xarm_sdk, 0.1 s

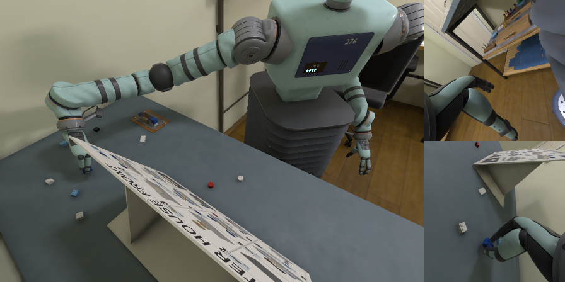R 260 -755 830, 12 -25 -96, 90 44 0, 4, tips 13 27 104, 13 51 106, 6 37 54. L 175 250 571, -1 0 -100, -100 0 1, 81, tips 13 10 103, 18 -89 104, 3 -90 105. Base. Camera 692 -418 1286, -73 6 -68, 12 99 -4
right.set_servo_cartesian([259.5, -754.7, 830.1, -179.8, 15.9, 116.2])
right.set_gripper_position(39)
right.move_thumb(12.9, 27.5, 104.4)
right.move_index(13.2, 50.9, 105.9)
right.move_middle(5.6, 36.6, 54.1)
left.set_servo_cartesian([174.6, 249.9, 570.7, 179.6, 0.2, -90.1])
left.set_gripper_position(850)
left.move_thumb(12.7, 10.3, 103.3)
left.move_index(17.8, -89.0, 104.3)
left.move_middle(3.5, -89.5, 105.3)
base.move(0.0, 0.0, 0.0)

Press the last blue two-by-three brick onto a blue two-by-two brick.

right.set_servo_cartesian([226.8, -739.0, 841.3, -180.2, 16.1, 108.1])
right.set_gripper_position(0)
right.move_thumb(13.8, 34.4, 102.4)
right.move_index(13.9, 43.5, 103.7)
right.move_middle(5.6, 37.6, 53.6)
left.set_servo_cartesian([174.5, 250.1, 570.5, 179.6, 0.1, -90.0])
